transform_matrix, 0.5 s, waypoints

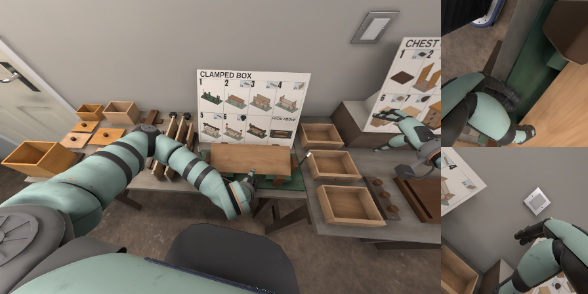R 492 -361 218, 57 8 -82, 81 11 58, 81, tips 13 -10 103, 18 89 104, 3 90 105. L 367 -45 49, 93 -29 -24, 31 22 92, 33, tips 13 -16 104, 18 -63 106, 3 -60 105. Base. Head 12 48. Camera 126 15 549, 56 14 -81, 21 -98 -3
right matrix: -0.140 0.809 0.571 0.492 0.990 0.113 0.082 -0.361 0.002 0.577 -0.817 0.218; gripper: 0.081; thumb: 0.013 -0.010 0.103; index: 0.018 0.089 0.104; middle: 0.003 0.090 0.105
left matrix: 0.212 0.309 0.927 0.367 0.932 0.222 -0.287 -0.045 -0.295 0.925 -0.241 0.049; gripper: 0.033; thumb: 0.013 -0.016 0.104; index: 0.018 -0.063 0.106; middle: 0.003 -0.060 0.105
base: 0.000 0.000 0.000
head: 0.210 0.838

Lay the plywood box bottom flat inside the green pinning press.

right matrix: -0.140 0.809 0.570 0.493 0.990 0.113 0.082 -0.361 0.002 0.576 -0.817 0.218
left matrix: 0.109 0.017 0.994 0.376 0.994 -0.003 -0.109 -0.026 0.002 1.000 -0.017 0.074; gripper: 0.035; index: 0.018 -0.062 0.105; middle: 0.003 -0.063 0.106
